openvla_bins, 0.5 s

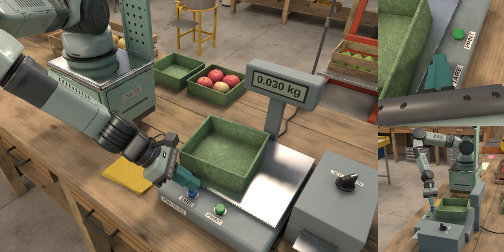R 10 139 696, 75 57 33, -13 62 -77, 0. Camera 572, -1 -78 -62

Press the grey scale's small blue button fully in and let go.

129 138 135 128 128 128 1
